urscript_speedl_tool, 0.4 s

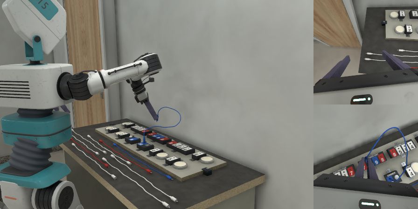R -19 411 1600, 45 89 12, 6 10 -99, 11. L -611 410 1819, 39 82 42, 73 0 -68, 128. Base. Camera 554, -1 21 98, 100 3 0

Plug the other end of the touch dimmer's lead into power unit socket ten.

speedl(in_tool([-0.054, 0.043, 0.090, -0.07, 0.34, -0.42]), a=5) # right
rq_move(255) # right
speedl(in_tool([0.000, 0.000, 0.000, 0.00, 0.00, 0.00]), a=5) # left
rq_move(0) # left
set_base([0.000, 0.000, 0.000])
